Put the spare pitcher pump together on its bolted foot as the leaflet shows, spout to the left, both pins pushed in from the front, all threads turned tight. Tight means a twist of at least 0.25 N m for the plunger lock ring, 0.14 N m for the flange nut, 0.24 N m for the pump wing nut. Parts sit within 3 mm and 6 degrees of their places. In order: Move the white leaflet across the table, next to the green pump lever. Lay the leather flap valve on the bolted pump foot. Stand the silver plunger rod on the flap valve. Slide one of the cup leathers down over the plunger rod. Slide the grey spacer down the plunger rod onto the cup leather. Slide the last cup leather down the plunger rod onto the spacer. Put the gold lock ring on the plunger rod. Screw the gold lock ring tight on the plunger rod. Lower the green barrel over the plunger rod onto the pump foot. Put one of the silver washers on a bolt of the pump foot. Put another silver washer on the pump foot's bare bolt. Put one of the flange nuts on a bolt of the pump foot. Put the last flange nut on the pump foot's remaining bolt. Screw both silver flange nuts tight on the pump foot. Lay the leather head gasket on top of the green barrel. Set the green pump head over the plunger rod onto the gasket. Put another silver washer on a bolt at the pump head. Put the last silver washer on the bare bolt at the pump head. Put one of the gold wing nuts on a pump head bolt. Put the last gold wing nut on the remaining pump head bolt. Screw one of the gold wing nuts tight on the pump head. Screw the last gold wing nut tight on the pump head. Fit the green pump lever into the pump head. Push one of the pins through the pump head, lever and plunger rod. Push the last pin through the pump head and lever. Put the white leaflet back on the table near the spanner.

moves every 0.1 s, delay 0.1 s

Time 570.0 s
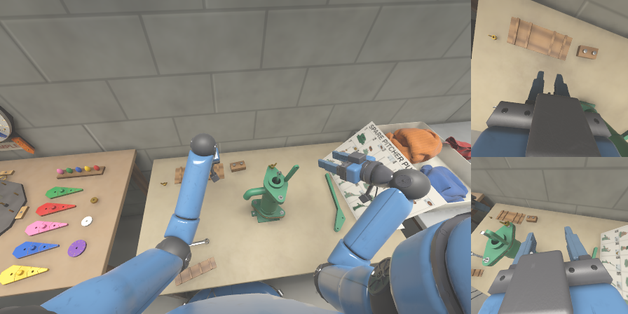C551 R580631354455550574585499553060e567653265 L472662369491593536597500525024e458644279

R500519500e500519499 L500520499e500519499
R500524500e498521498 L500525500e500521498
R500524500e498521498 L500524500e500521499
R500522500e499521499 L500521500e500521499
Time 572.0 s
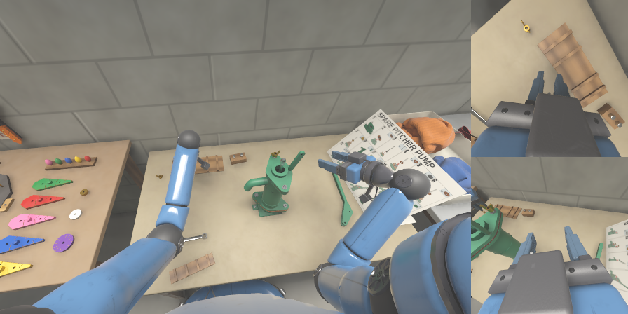C551 R580630354455550574585499553060e567653265 L441674375469593519558503581024e453640286

L453515504501469501500
L455511503502469501500
L458507502502471500500
L464507500502476500500
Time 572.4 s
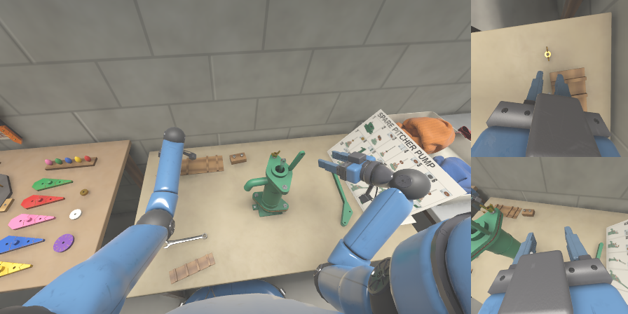C551 R580630354455550574585499553060e567653265 L418680377463593501508502600027e444632297

L471510499502481500500
L482511499502489500500
L492509499501495500500
L498505499
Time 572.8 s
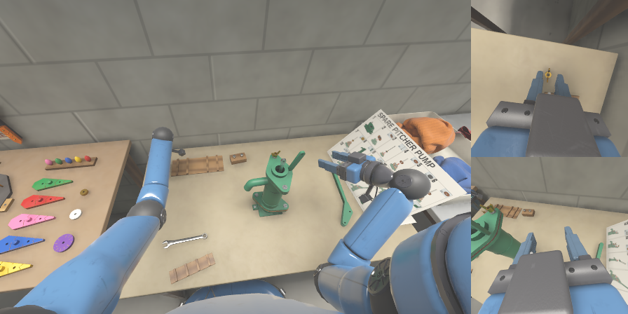C551 R580630354455550574585499553060e568653265 L410685377463593496488500599027e440629300

hold
hold
hold
hold
L498506500
